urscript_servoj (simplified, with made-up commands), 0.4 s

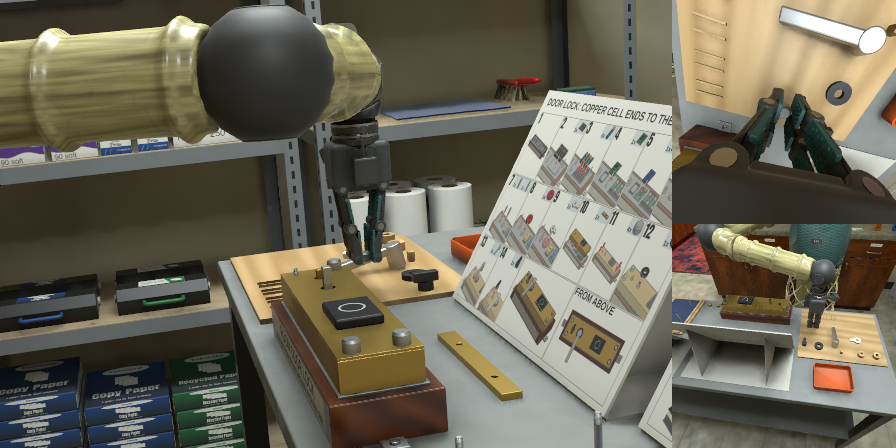R joints 91 25 85 102 -90 -86 -17, 697 53 71, -1 0 -100, 100 8 -1, 13. Torso joints 640. Camera 510 -1206 381, 12 97 -21, 99 -14 -8
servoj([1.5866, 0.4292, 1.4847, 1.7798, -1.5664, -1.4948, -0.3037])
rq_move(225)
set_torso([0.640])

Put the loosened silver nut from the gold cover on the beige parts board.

servoj([1.5304, 0.3836, 1.4553, 1.7153, -1.6203, -1.4467, 0.0054])
rq_move(234)
set_torso([0.649])
